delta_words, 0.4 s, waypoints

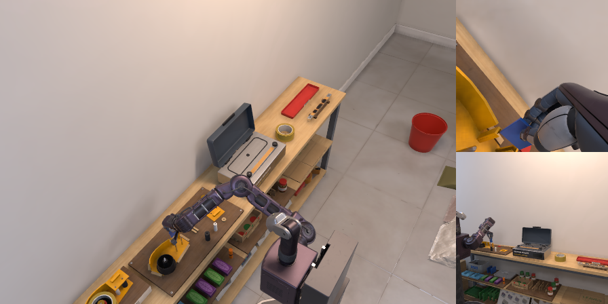R -293 1491 982, 4 98 19, -83 -7 55, 0, tips 13 35 104, 20 45 105, 6 45 105, -8 36 47, -19 36 42. Base. Camera 2390, -2 72 70, 100 3 0

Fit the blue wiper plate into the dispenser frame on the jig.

R down 8 tipnear 2 tipleft 1t507539471i495480488m497478485r500500500l500500500 B500500500
